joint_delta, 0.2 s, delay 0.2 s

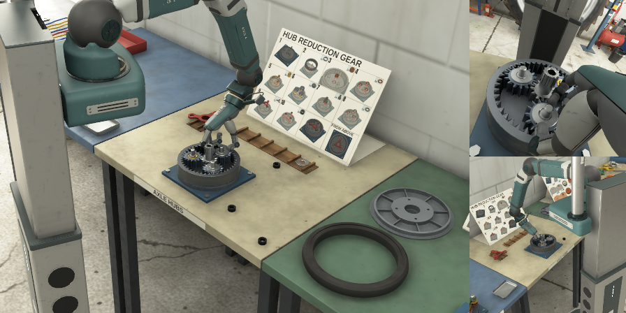R joints -23 80 76 66 -147, 415 114 56, -3 -37 -93, -100 6 1, 20, tips 17 22 106, 17 69 108, 6 44 67. Torso joints 872. Base. Camera -263 -1368 1084, 37 76 -54, 91 -42 3

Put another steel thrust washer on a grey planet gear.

R500501499500500501t500499500i500501500m500500499
